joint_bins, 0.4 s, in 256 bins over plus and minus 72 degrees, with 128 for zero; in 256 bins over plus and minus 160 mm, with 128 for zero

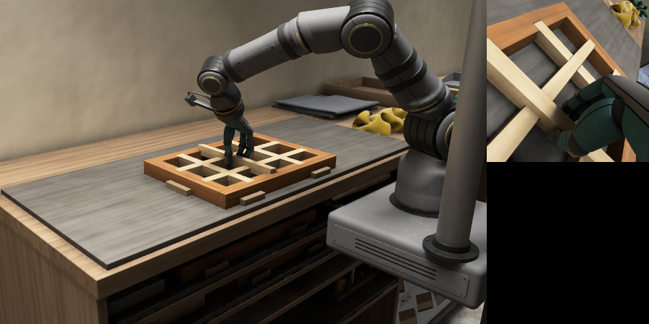R joints -70 37 -44 91 -2 74 119, 435 186 47, 3 14 -99, 2 -99 -14, 15, tips 13 24 104, 18 51 105, 4 51 105. Torso joints 481. Base. Camera -353 953 415, 67 -67 -32, -70 -71 2

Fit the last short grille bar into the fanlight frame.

128 131 128 126 126 131 129 1 128 128 128 128 128 128 128 128 128 128 128 128 128
